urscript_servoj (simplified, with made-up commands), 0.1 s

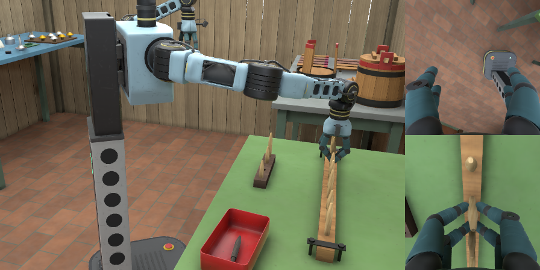R joints 85 48 -97 63 92 -78 51, 570 -368 92, 0 0 -100, 81 -58 0, 9, tips 19 -12 130, 19 12 131, -19 7 128, -19 -5 128. L joints -61 81 90 126 105 -116 121, 308 397 305, 0 0 -100, 0 -100 0, 112, tips 19 66 131, 19 -66 131, -19 -66 131, -19 66 131. Torso joints 680. Base. Camera -198 -1351 642, 29 88 -38, 95 -31 1
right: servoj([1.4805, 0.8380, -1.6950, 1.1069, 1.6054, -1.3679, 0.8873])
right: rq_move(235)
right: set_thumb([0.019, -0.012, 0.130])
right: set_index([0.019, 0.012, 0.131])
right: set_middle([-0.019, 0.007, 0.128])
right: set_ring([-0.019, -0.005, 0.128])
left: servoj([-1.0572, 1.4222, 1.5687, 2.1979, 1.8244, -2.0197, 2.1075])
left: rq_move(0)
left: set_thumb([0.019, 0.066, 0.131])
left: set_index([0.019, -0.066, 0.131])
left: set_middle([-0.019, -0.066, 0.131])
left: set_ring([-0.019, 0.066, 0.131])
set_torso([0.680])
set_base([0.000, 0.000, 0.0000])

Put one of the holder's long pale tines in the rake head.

right: servoj([1.4625, 0.8359, -1.6955, 1.1042, 1.6010, -1.3502, 0.8876])
right: rq_move(255)
right: set_thumb([0.019, -0.006, 0.128])
right: set_index([0.019, 0.001, 0.126])
right: set_middle([-0.019, 0.002, 0.126])
right: set_ring([-0.019, -0.001, 0.126])
